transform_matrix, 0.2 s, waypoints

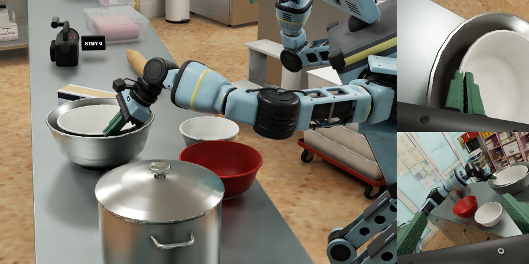R 386 -168 371, 35 94 -7, 88 -35 -32, 110. L 741 380 121, 64 13 -76, 46 -85 24, 2. Camera 280 1851 797, 14 -90 -40, -99 -16 1
right matrix: 0.323 0.881 0.346 0.386 -0.049 -0.350 0.935 -0.168 0.945 -0.319 -0.070 0.371; gripper: 0.110
left matrix: 0.618 0.460 0.637 0.741 0.505 -0.854 0.126 0.380 0.602 0.244 -0.760 0.121; gripper: 0.002

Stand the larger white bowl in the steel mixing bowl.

right matrix: 0.323 0.881 0.347 0.386 -0.049 -0.350 0.935 -0.168 0.945 -0.319 -0.070 0.371
left matrix: 0.618 0.459 0.639 0.741 0.508 -0.853 0.122 0.379 0.601 0.249 -0.760 0.112; gripper: 0.000
